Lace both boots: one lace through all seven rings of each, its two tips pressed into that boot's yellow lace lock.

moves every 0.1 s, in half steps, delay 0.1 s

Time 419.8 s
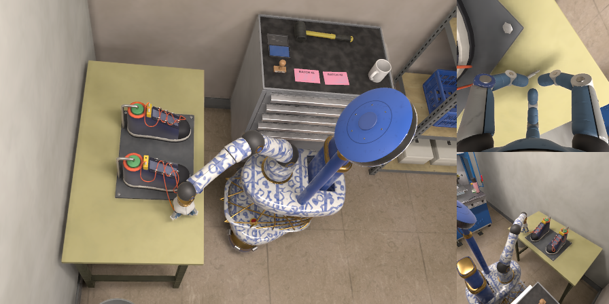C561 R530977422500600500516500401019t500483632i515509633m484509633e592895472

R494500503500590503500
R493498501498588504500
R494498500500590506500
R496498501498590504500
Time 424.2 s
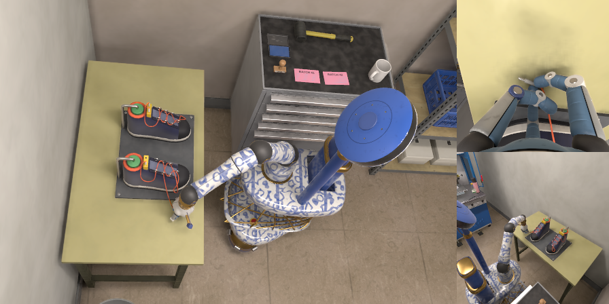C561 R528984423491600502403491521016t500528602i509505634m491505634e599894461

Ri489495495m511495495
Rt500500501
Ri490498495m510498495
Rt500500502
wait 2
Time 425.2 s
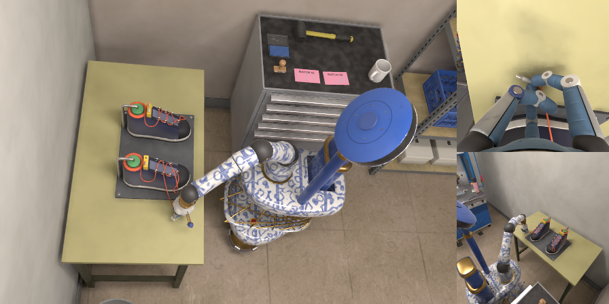C561 R528980423491600501402491516013t500528602i508501635m492501635e600893461

R482410519498434513500
R476400522498418515500
R476396524499410520500
R475398526503408524500
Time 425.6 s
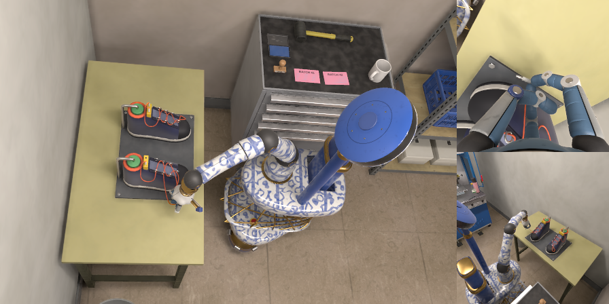C561 R524960427482598492409480465013t500528602i508501635m492501635e604887470

R472402531506410527500
R467414538509410527500
R461434552511410530500
R455454566513414535500
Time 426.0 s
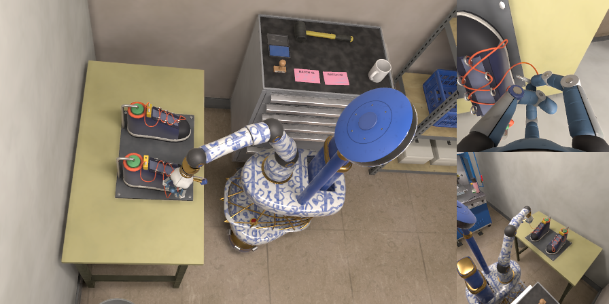C561 R517940434471594481458469415013t500528602i508501635m492501635e608883480

R452472574513424535500
R456488576513438529500
R465504568509460519500
R475514558504478510500
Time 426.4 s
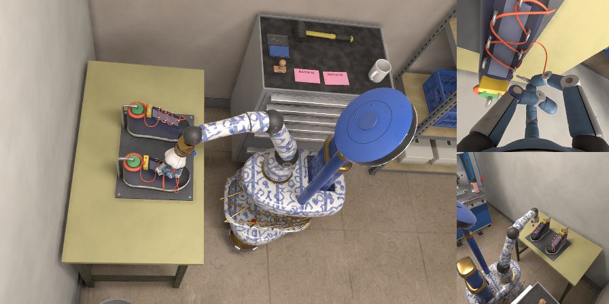C561 R507935450462588472512475404013t500528602i508501635m492501635e609882489

R484516542503492506500
R490512525
R497506511
hold
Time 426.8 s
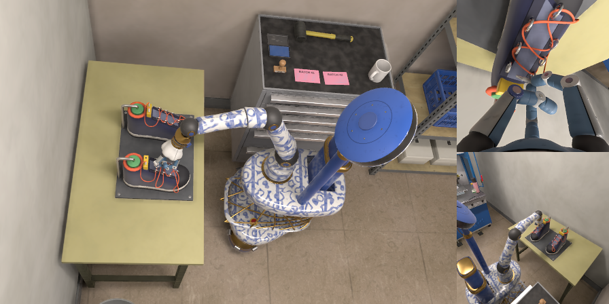C561 R504937458461587471519477405013t500528602i508501635m492501635e608882493

hold
hold
hold
hold
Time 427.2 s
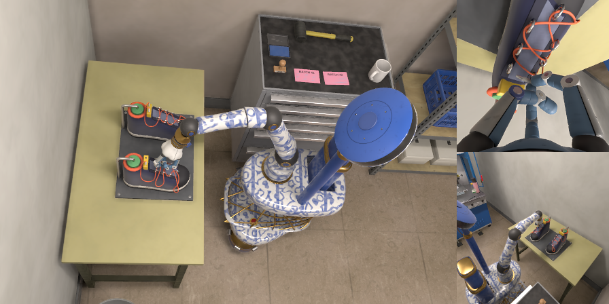C561 R504938458461587471519477405013t500528602i508501635m492501635e608882493

hold
hold
hold
hold
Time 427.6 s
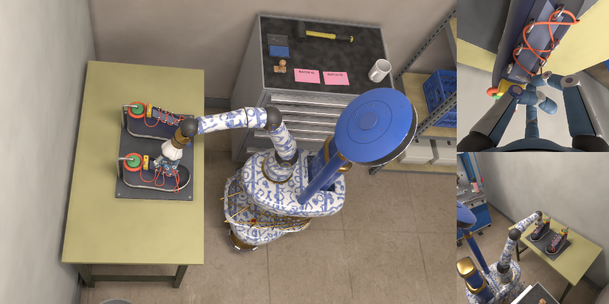C561 R504938458461587471519477405013t500528602i508501635m492501635e608882493

hold
hold
hold
hold
R499502501499500499500
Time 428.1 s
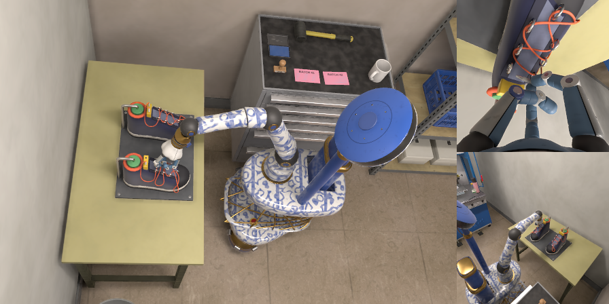C561 R504938458461587471519477405013t500528603i508501635m492501635e608882493

R496506501
R491512502499500499500
R488514505496502498500
R488514508499504499500
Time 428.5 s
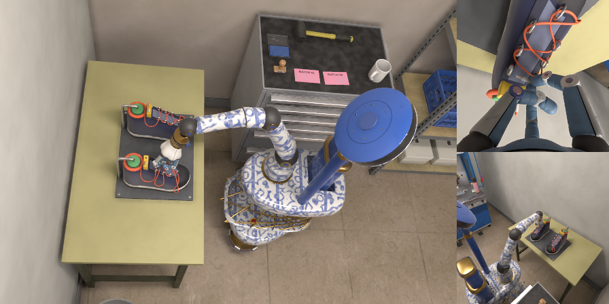C561 R503939458462587470519476405013t500528602i508501635m492501635e606883493

R490512509501504499500
R492510512506506500500
R495508515508506500500
R497506514513508499500
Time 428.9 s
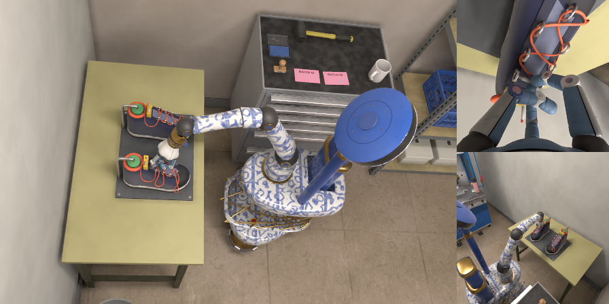C561 R500942461461588472515477404013t500528602i508501635m492501635e604884493

R498506515513510499500
R498506515511508500500
R498504513511508500500
R498502510510506499500
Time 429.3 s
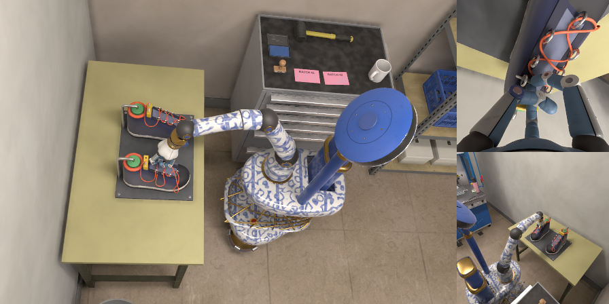C561 R500943464460590482509485402013t500528602i508501635m492501635e604884491

R500502506
R500502503503502500500
hold
R500500503
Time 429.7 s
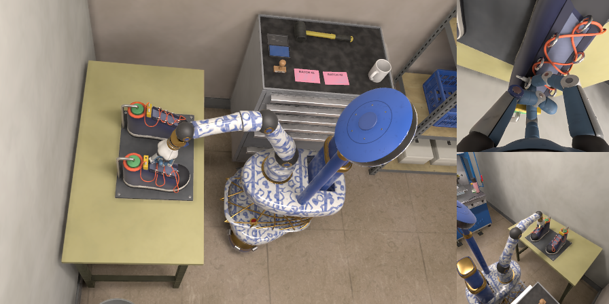C561 R499944465460591488506490401013t500528602i508501636m492501635e604884490

hold
Rt500499500
Rt500498501i494499497m506499497
hold
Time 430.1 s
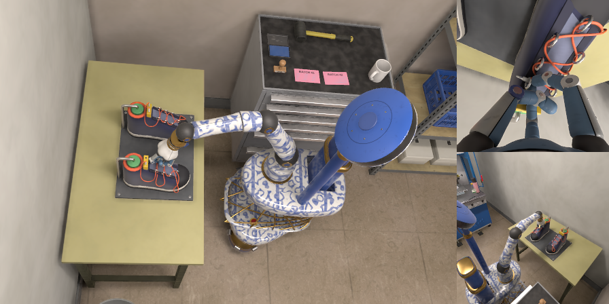C561 R499944465460591488506490401013t500528602i508501636m492502636e604884490

Rt500499500
Rm506498496
Rt500500499i494498496
hold
Rt500501498i503502502m497502502
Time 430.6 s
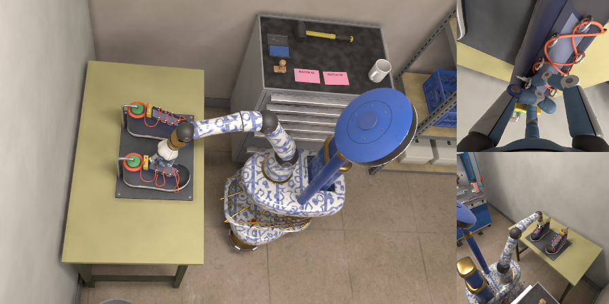C561 R500944466460591488506490401012t500527602i508502636m492502636e604884490

Ri502501500m498501500
Rt500501498
Ri504502502m496501502
Rt500499500m496502502
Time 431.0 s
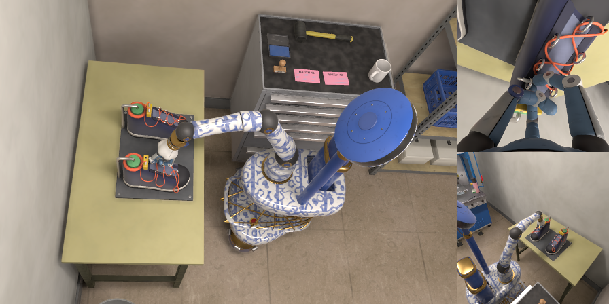C561 R499944466460591488506490401016t500528600i510503636m490503636e604884490

Ri503502502
Ri503502502m497502502
Rt500500499i503503502m497503502
Ri503503502m497503502
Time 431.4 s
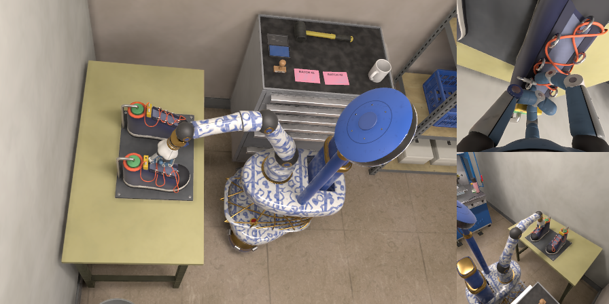C561 R499944466460591488506490401021t500527600i514505639m486505639e604884490

Ri503504502m497504502
Rt500500499i503503502m498505502
Ri503503502m498505502
Ri504502502
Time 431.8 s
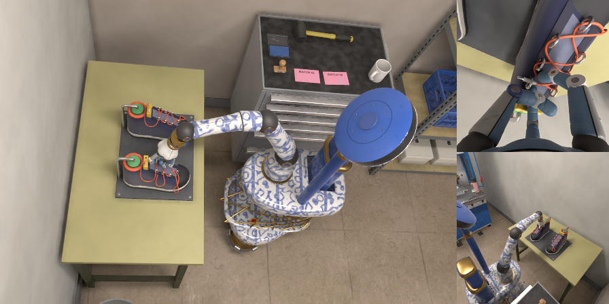C561 R500944466460591488506490401026t500527599i517509641m485508640e604884490

Rt500501501i504502502m497503502
Rt500501502i504502502m496502502
Rt500501503i504502502m495500502
Rt500497508i498499497m500498497
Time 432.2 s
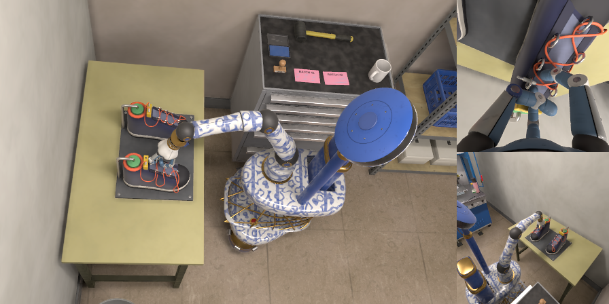C561 R500944466460591488506490401030t500528600i521512644m485510640e604884490

R500498500t500472526i494497489m500499491
R503492500499500499500t500459527m500499490
R511484500499502499500t500464521m500501495
R514476501497506500500t500476511i499500497m499501500
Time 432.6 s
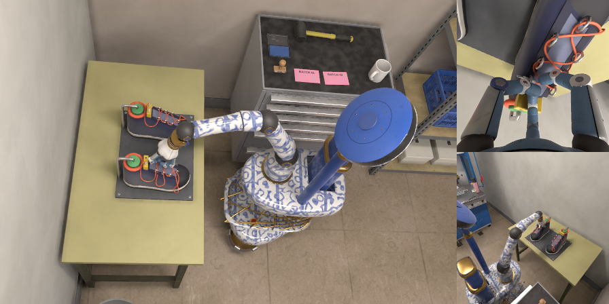C561 R500943466460591488506489401008t500498626i516509634m485508631e604884490

R514476501490520498500t500487506
R511482503483538496500t500495502
R507488505473556495500
R504492504465572494500t500501499
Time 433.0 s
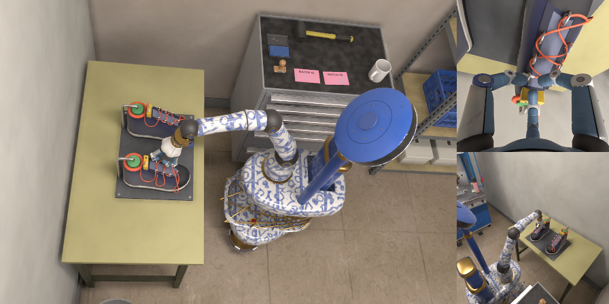C561 R503938466459590487485480403020t500481633i515509632m485509632e608882490

R500494506461580493500
R501494504459582491500
R501496507459582491500
R501498504459580491500
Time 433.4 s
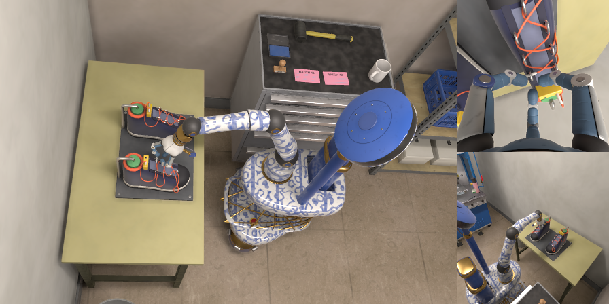C561 R503937467456589486433457439019t500482633i515509632m485509632e610881489

R500502506458580490500
R500502506457580491500
R500502506455580490500
R500504506455580490500
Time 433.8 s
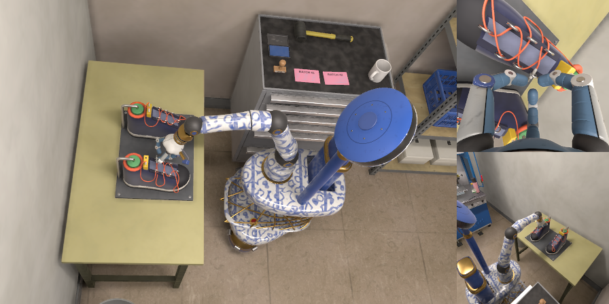C561 R503937468454587484412453504019t500482633i515509632m485509632e612880488

R498504507455580490500
R501504504455578490500
R500504506454578488500
R500504506454578488500
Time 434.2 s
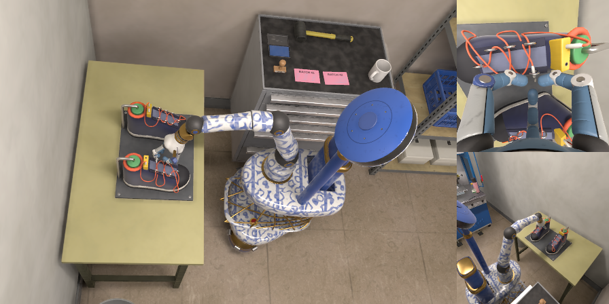C561 R503938469451585483430473567019t500482633i515509632m485509632e614879487

R500504506455576490500
R501502504455570490500
R500502506465556491500
R500502503476538495500
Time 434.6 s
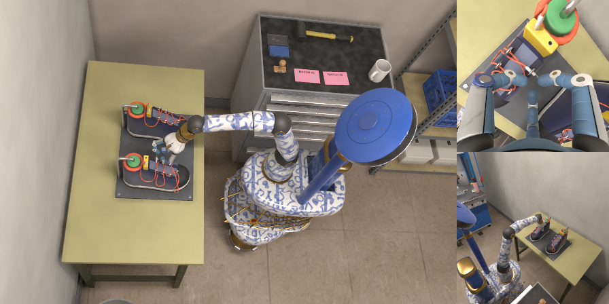C561 R503939471448584481476507597019t500482633i515509632m485509632e615879486

R499500501486520497500
hold
hold
hold
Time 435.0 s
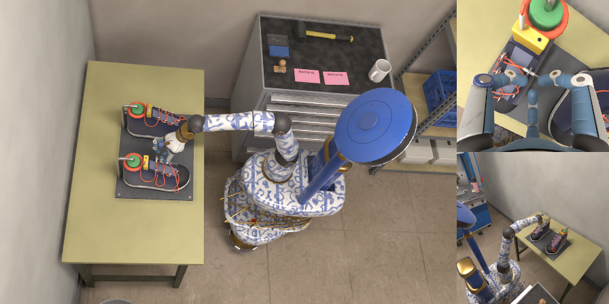C561 R502939471448583481489516598019t500482633i515509632m485509632e616879486

Rt500510504
Rt500512503
Rt500518494
Rt500522486
Rt500521484
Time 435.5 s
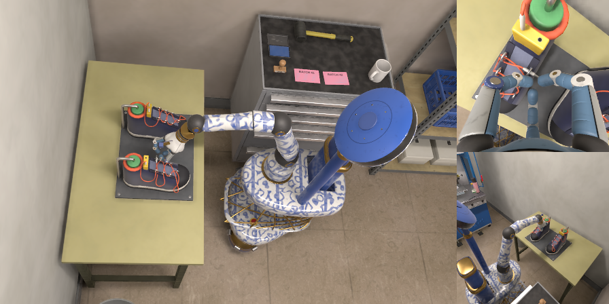C561 R502939471448583481488515598011t500494634i515509632m485509632e616879486

Rt500519483
Rt500516481
Rt500514483
hold
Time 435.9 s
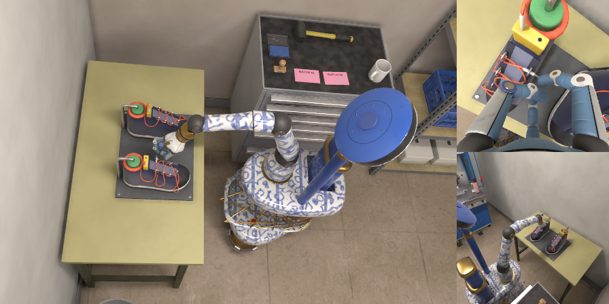C561 R502939471448583481488515598020t500520613i515509632m485509632e616879486

hold
R497504497
R493508493503502500500
R489512488
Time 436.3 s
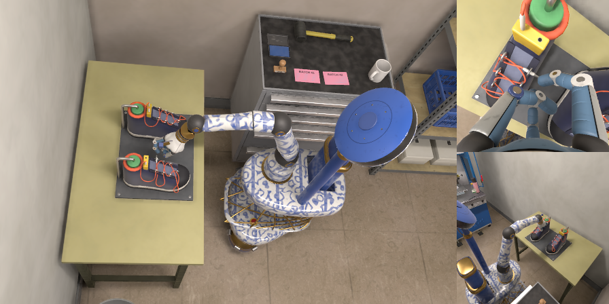C561 R502939471448583481488515598026t500528602i515509632m485509632e615879486

R486516488
R486518494
R489516497
R493510498
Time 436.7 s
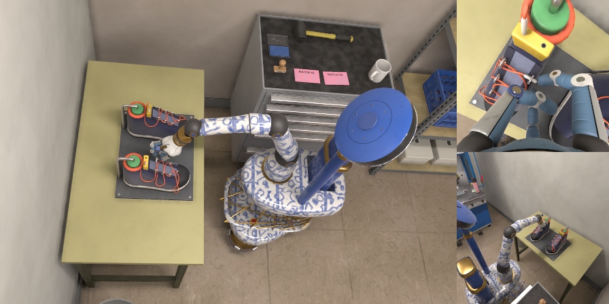C561 R499943469448583482489514598026t500529602i515509632m485509632e612880484

R497506500t500499499
R499504501t500499498
hold
hold
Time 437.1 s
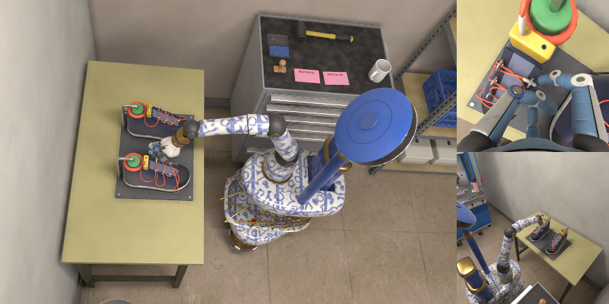C561 R498945469448583482489514598026t500528601i515509632m485509632e611881484

Rt500500501
Ri492495502m508496502
Rt500501502i492495501m508495501
Ri491495499m509495499
Ri489494495m511494495
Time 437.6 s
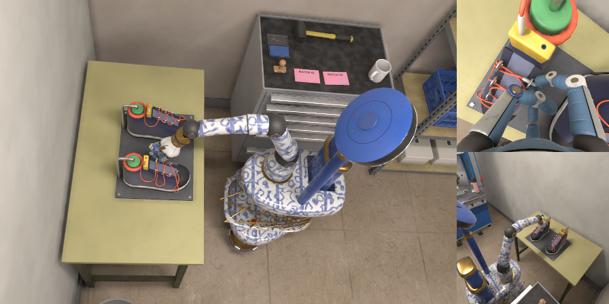C561 R498945469448583482489514598017t500528602i510505634m490506634e611881484

Ri488494494m511494495
Rt500499499
Rt500499498i491497495
Ri491499495m509498495
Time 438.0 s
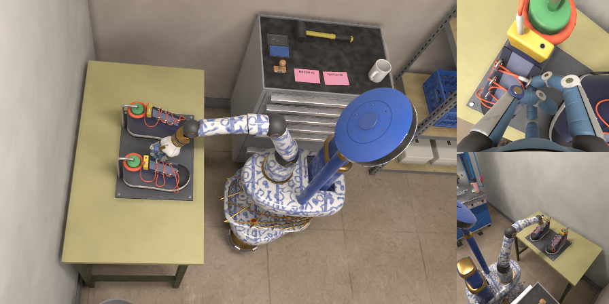C561 R498944469448583482489514598012t500528601i507501634m493502634e611881484

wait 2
R499500501
R500500508
R505496523
R508492539499502499500
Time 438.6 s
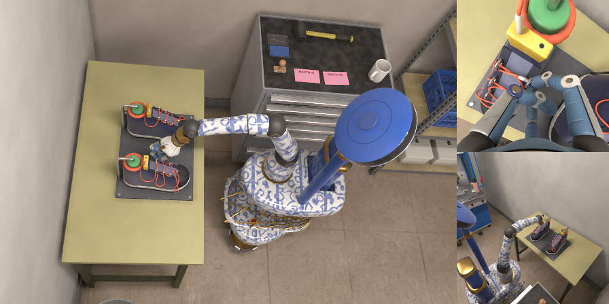C561 R498944470448583482489514598012t500528600i507501634m493502634e611881484

R516492559496512493500
R527502571494524481500
R546522571489544467500
R565544562485562457500
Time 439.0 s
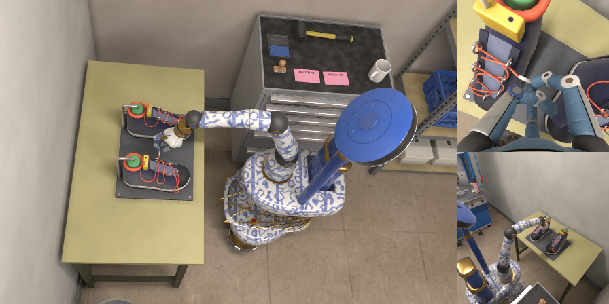C561 R502944481452586484499517598012t500528600i507501634m493502634e613880487

R583560549488572451500
R595568535492578450500
R598572527499582452500
R594572525505578455500
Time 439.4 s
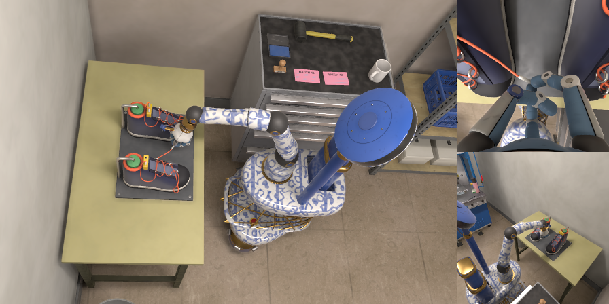C561 R520956493478597493554518582012t500528600i507501634m493502634e613880486

R580574522509564465500
R559572517510548475500
R521560499505526485500
R485546487502510493500
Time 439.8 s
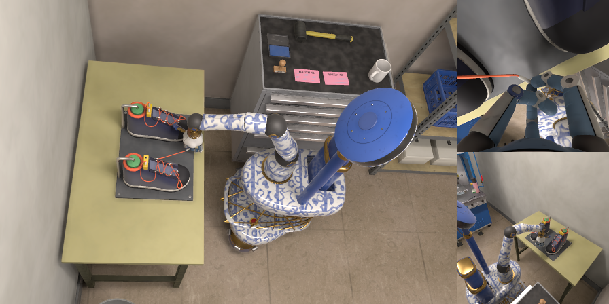C561 R538972498502600502588497547011t500527600i507501634m493502634e611881483

R466532477
R464520476
R474512483
R488508492
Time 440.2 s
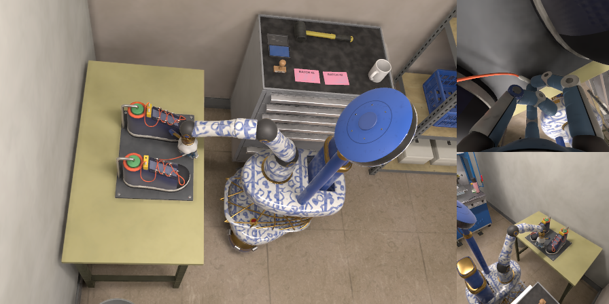C561 R532980494506600503590493543012t500528600i507501634m493502634e602886480

hold
hold
hold
hold
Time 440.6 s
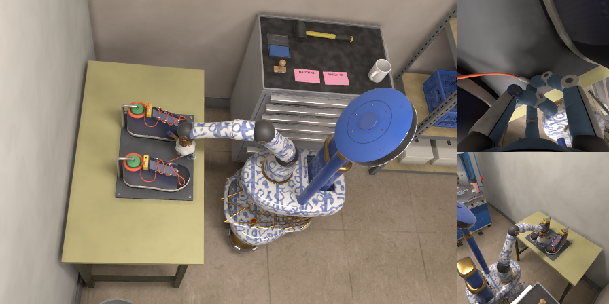C561 R531981493506600502590494543012t500528600i507501634m493502634e601887479

hold
Ri495500497m505499497
Ri499500500m501500500
Rt500499500i501501500m499501500
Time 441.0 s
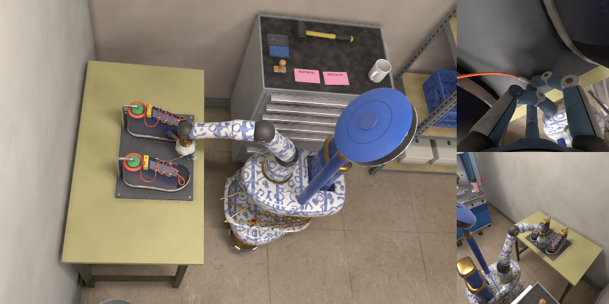C561 R531981493505600502590494543012t500528600i507501634m493501634e601887479

Rt500498501i502501500m498501500
R500494500t500497501m498501499
R500486500500498500500t500495504i502502500m497502500
R500476500500492500500t500481518i505505499m494505499
